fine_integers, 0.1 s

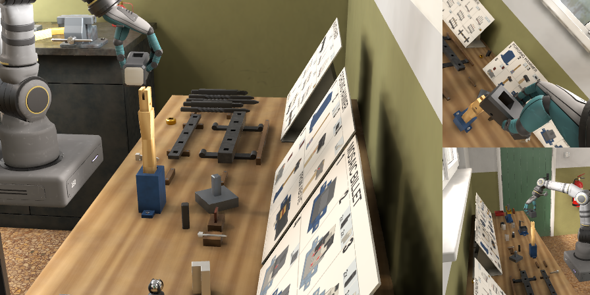R 396 -200 1109, -6 4 -100, 99 14 -5, 34, tips 12 16 105, 17 62 105, 4 63 105. Camera 727 -1342 1396, -14 92 -36, 99 14 -2
39622,-20027,110937,-20164,-23196,169,3399,1165,1608,10465,1722,6225,10535,355,6310,10547

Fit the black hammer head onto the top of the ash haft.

39691,-18670,111038,-21196,-22729,88,1919,1423,4806,9372,1681,4103,9913,343,5071,10185
